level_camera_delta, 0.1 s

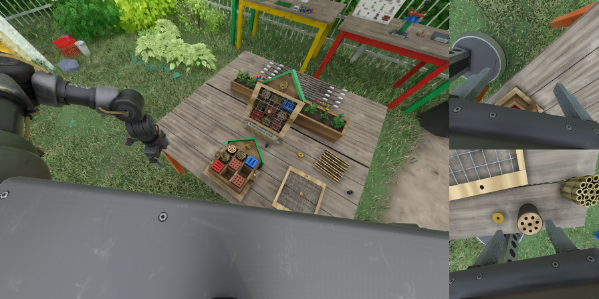R 376 733 -38, 1 100 -1, 87 -1 -50, 72. L -281 616 313, 1 100 0, 6 0 100, 110. Base. Camera 847, 0 88 48, 100 0 0

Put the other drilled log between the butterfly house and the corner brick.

R505505491500499500500 L499501501 B500500500
